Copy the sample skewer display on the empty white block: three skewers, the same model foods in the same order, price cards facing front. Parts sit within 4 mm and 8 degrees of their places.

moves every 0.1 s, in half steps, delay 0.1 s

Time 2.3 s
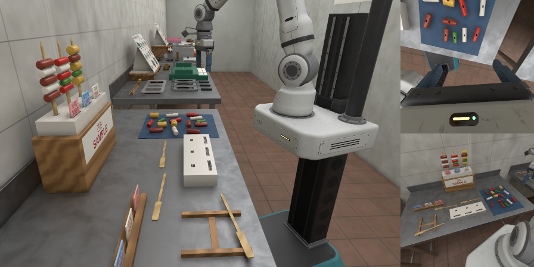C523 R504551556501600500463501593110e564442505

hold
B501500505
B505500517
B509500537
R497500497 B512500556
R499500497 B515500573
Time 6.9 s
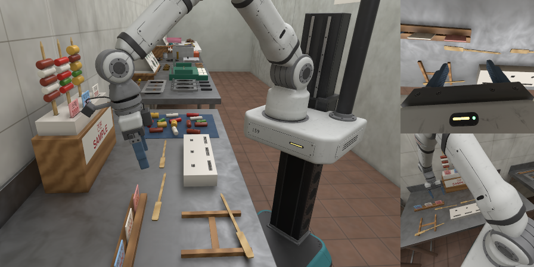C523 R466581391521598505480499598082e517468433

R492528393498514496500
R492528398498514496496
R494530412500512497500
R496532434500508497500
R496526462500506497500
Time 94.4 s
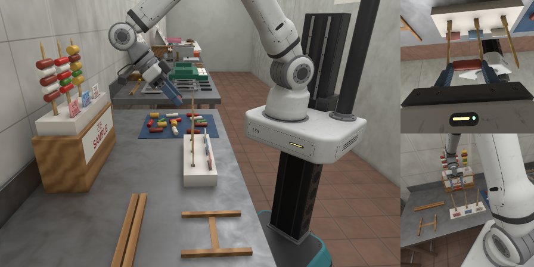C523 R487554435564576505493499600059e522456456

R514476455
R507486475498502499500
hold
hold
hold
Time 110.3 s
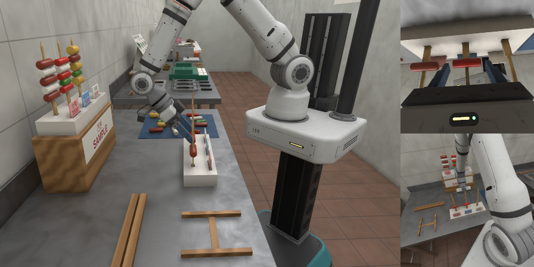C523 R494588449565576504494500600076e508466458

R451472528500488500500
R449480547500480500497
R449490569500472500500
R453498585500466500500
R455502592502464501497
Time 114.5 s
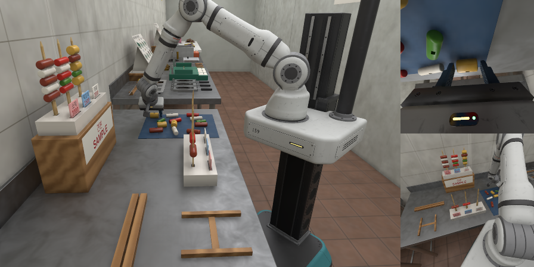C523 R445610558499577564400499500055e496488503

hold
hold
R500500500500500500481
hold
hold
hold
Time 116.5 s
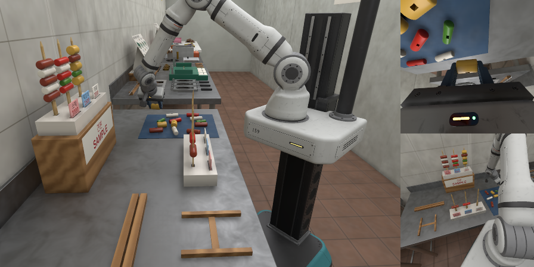C523 R449595550508577563401499514041e500478497

R538458431500538497500
R538458428501538498500
R538458428500538500500
R539458429498538499500
R539458429498538499500
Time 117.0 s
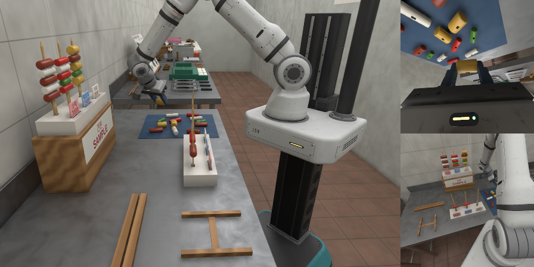C523 R459583531529577557411499546041e504470487

R538458428498538499500
R538458428500538500500
R539458426500538500500
R536458427498538499500
R536458427498538499500
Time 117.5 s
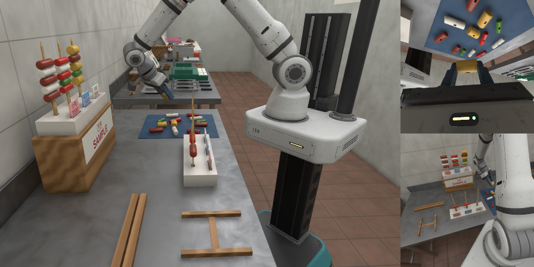C523 R469572512546577544432499573041e510464480

R536458427498538499500
R537456425498538499500
R537456425498538499500
R534458426500538500500
R534458426500538500500
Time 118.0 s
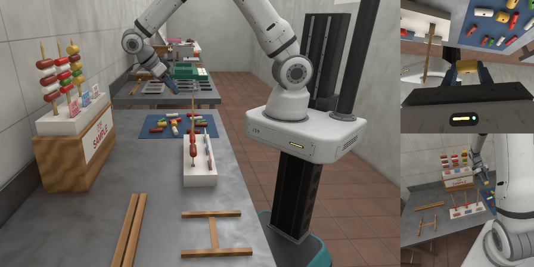C523 R479560492558577525460499592041e517458476

R533458427498538499500
R531460433498536499500
R527466442498532499500
R517476458500522497500
R511484473501514498500
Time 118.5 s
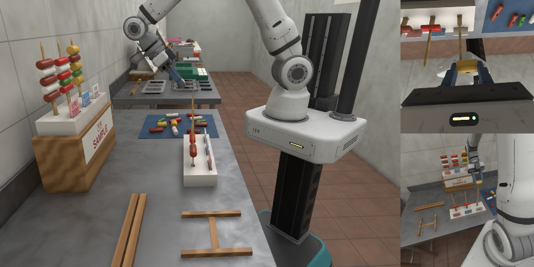C523 R486550474563577506490500600041e525452473

R505494486
hold
hold
hold
hold
R507498500
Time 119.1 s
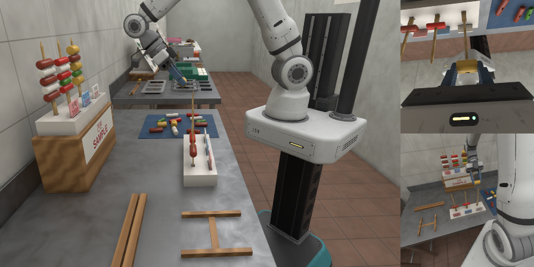C523 R487549472564577504494499600041e527451472

R516500502499500502500
R529500502
R537500501
R534504501499500502500
R524508501
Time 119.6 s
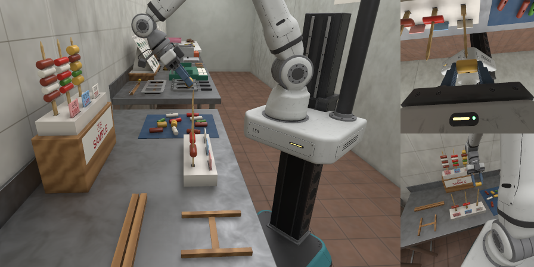C523 R494549472563578504495500600041e531448472

R514510501
R506514499
R500520500
R498526499
R497538500
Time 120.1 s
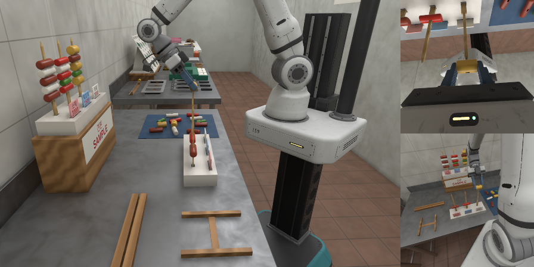C523 R497553472563578503495500600041e532448472

R500550500
R499562502
R497568500
R497570500
R497572500
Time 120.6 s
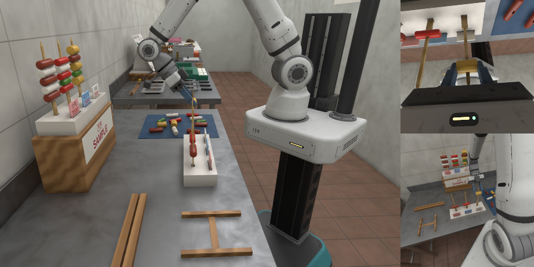C523 R496569472563578503495500600041e523453472

R497570500
R497568500
R497558500
R497546500
R499528502
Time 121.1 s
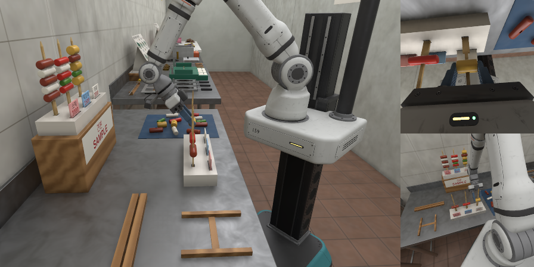C523 R496586472563578503495500600041e511462472

R500514500
hold
R500502500
R500500500
hold
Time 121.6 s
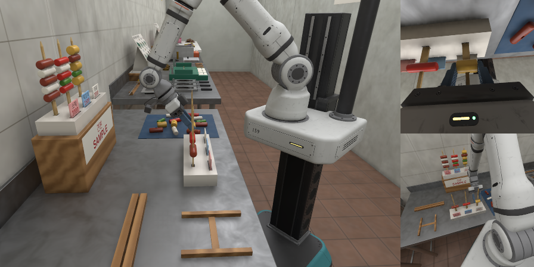C523 R495590472563578503495500600041e508465472

R500498500500500500515
R500500500
hold
hold
hold
hold
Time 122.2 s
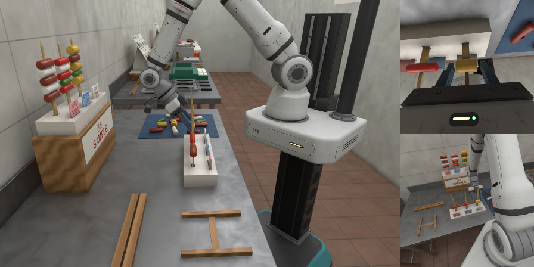C523 R495590472563578503495500600056e508465472

R493494500
R483486499
R470476500500502500500
R460472502501506498503
R458474508500512500500
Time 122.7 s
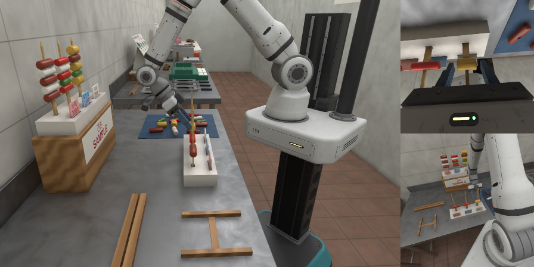C523 R492587472563578503495500600056e509465472

R463482515500520500506
R470492522500528500500
R478502529500532500503
R484508533500536500500
R489508537500536500500
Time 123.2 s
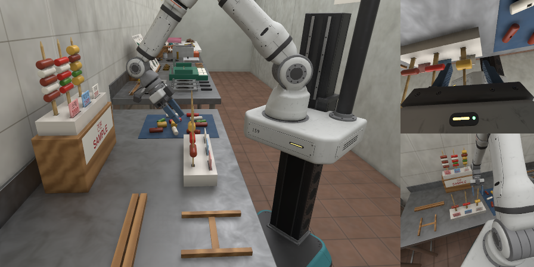C523 R483583477562578491515500599065e507466478

R496510548500536500500
R505512559500536500503
R514514571498536499500
R519516580500536500500
R523518585500536500500
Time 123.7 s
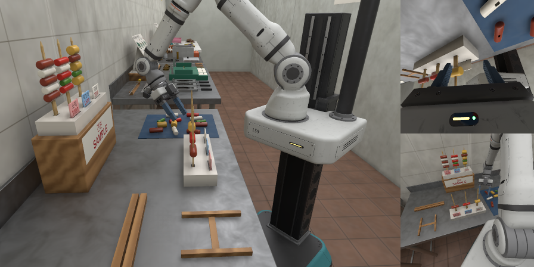C523 R483586491556577470548500588068e507469493

R524518587500536500503
R524518587500536500500
R521516587500536500500
R521516587501536498500
R521518587501536498503
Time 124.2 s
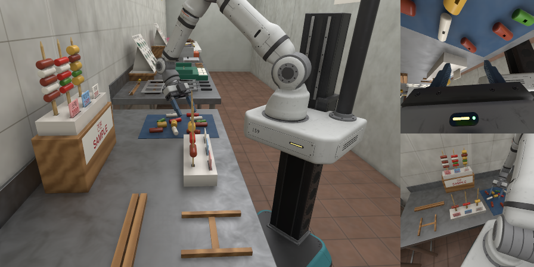C523 R489591514542577452575500566071e513472513

R521518587500536500500
R521518587500536500500
R521520584500534500500
R519522577500532500500
R515526562500524500500
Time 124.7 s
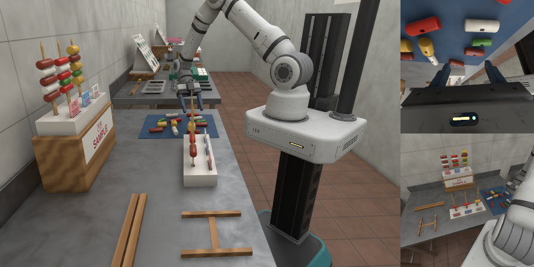C523 R494596537524577441593500538074e521478531

R510528546502518501503
R505524524
R503518510501504498500
R500510503
R500504500500500500500
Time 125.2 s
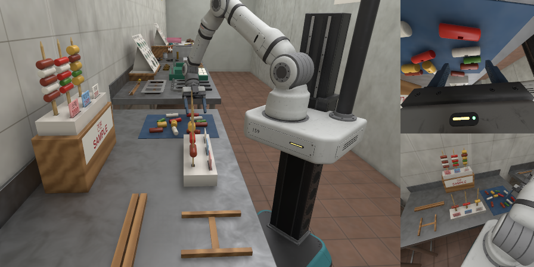C523 R497602548516577438597500524077e524484540

hold
hold
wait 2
R498504499
R498512499500498500500
R500522500
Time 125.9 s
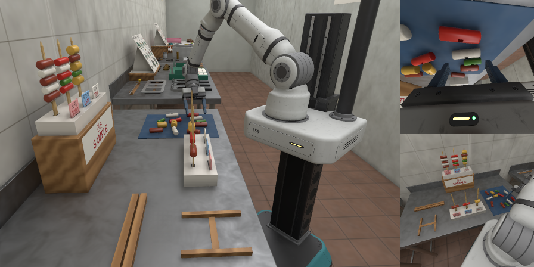C523 R497604548516577438597500524077e524484540

R500528500500498500500
R500524500
R500516500
R500508500
hold
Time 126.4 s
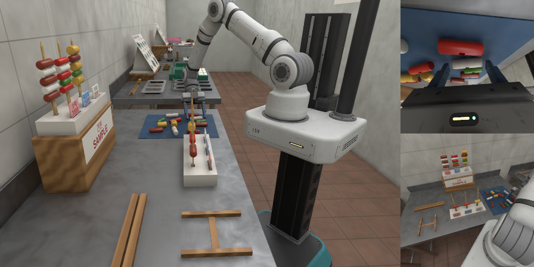C523 R497609548517577438597500525077e522489542

hold
hold
R500498500500498500479
hold
hold
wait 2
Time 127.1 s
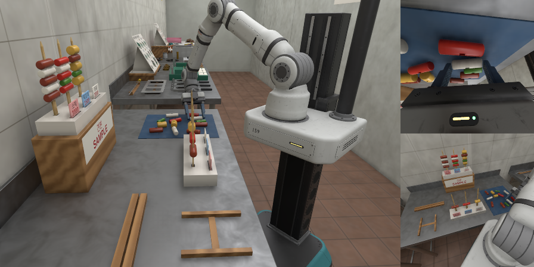C523 R497609548517577438596500526063e522489542

hold
hold
R500500500500502500492
hold
R500500500500500500500
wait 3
R500490500
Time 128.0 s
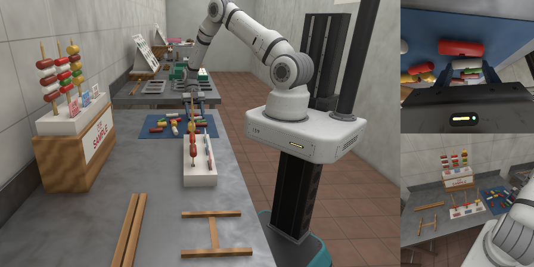C523 R497609548517577438597500526061e522489542

R500476497
R499460489500496500500
R495448476500492500500
R488442456500486500500
R486442436498480499500
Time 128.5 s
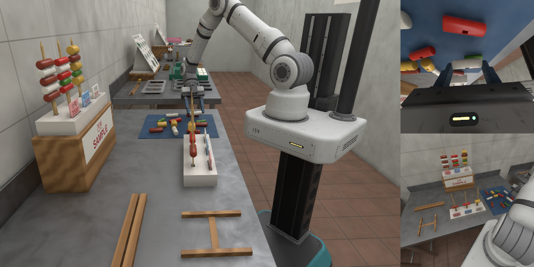C523 R496600544519577439596500530061e523483538

R482446418498476499500
R481448410500474500500
R481450407500472500500
R479452409498470499500
R478452407497472500500
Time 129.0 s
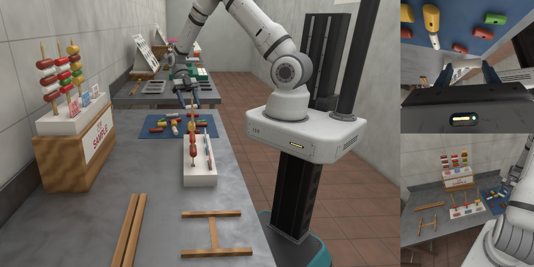C523 R491586522533577446586499552061e520470520

R478452407499472502500
R481450407500472500500
R481450407498472499500
R478452407498472499500
R478452410498472499500
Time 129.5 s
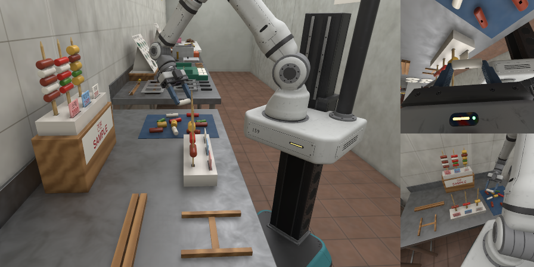C523 R485573497547577456569500573061e518461500

R478452410500472500500
R479452409500472500500
R482454408498472499500
R486456406498472499500
R496462406497470500500
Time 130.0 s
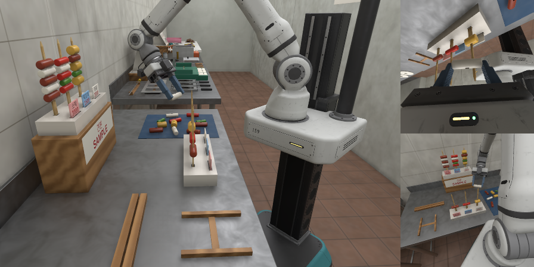C523 R480560472557576471547499588061e518457483

R509470403497470500500
R519476403500470500500
R525480401500468500500
R528482401500468500500
R527482402498468499500
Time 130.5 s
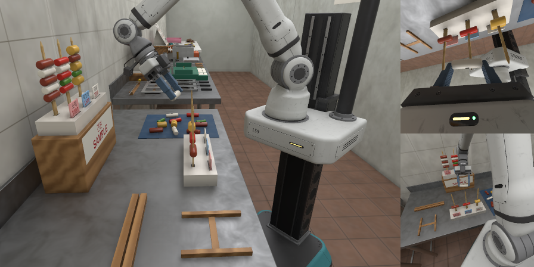C523 R484553446563577489519499598061e522454466

R524482410498472499500
R522484421498476499500
R515490444500482500500
R510494467500488500500
R504496485
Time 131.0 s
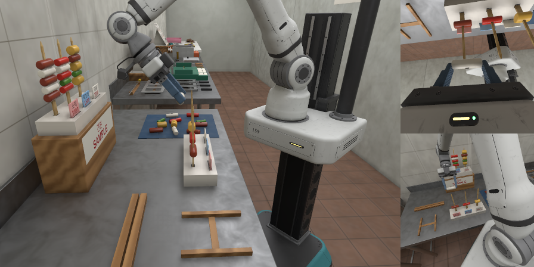C523 R489549426564576503496499600061e525454453

R501498496
hold
hold
R507500500
R517500501
R529500502
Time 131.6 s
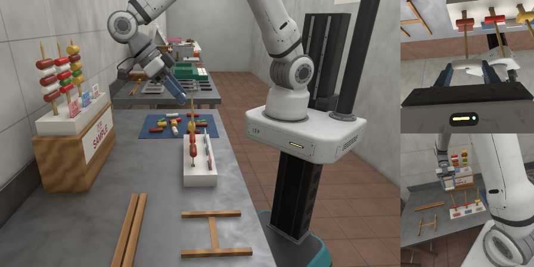C523 R491549424564576504495499600061e525454452

R536502502
R532504502
R522506501
R510510500
R503516500
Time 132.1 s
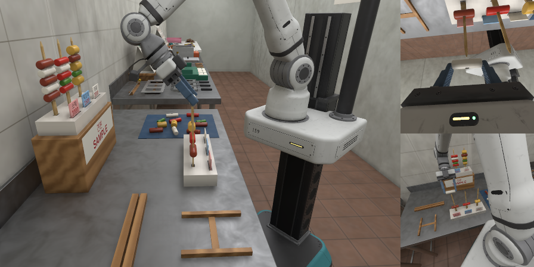C523 R498550425564576504495499600061e530452453

R500524500
R499532502
R500544503
R500558500
R500566500
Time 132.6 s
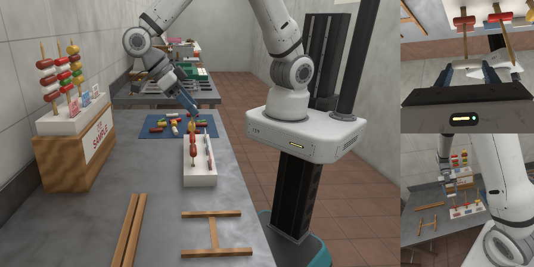C523 R498558425565576504495499600061e526454451

R500570500
R500570500
R500568500
R500560500
R499548502
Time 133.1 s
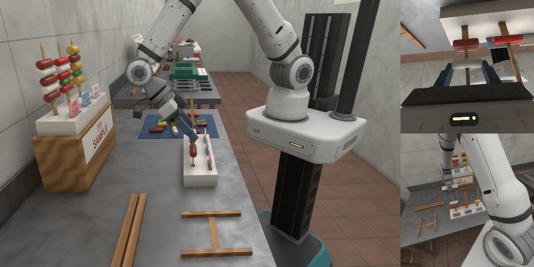C523 R498578425565576504495499600061e517462447

R500530503
R500516500
hold
R500500500
hold
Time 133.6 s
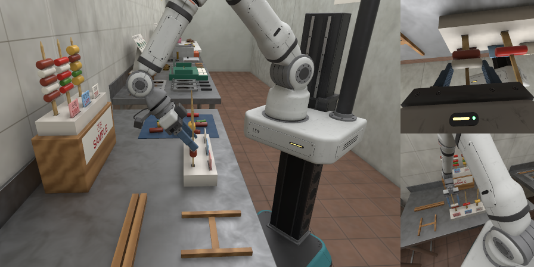C523 R498584425564576504495499600061e513466446

hold
hold
R500500500500500500515
hold
hold
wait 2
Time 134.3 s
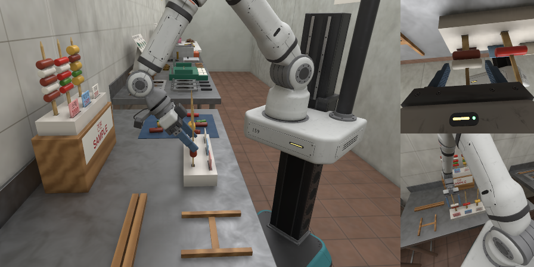C523 R498584425564576504495499600076e513466446

hold
R493492500
R482484501
R465476506
R456474514500502500500
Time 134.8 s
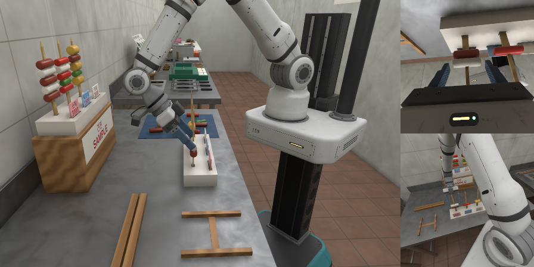C523 R495582425564576504495499600076e513466446

R455480536498506499500
R457492560498510499497
R462504582500512500500
R469514597502514501500
R474520603502514501500
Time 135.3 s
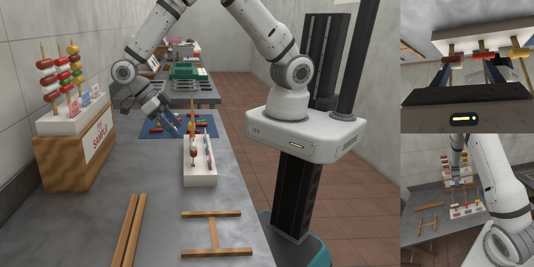C523 R484579440565576498503500600073e509467455

R472520605500514500500
R471520604500514500500
R472520605500514500496
R472520605502516501500
R471520604502516501500
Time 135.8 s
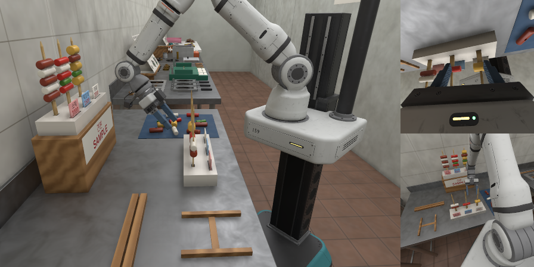C523 R476585468564576488517501599069e503471472

R472520602500514500500
R472520602500514500500
R472520605502514501500
R472520605503514500496
R471520604500514500500
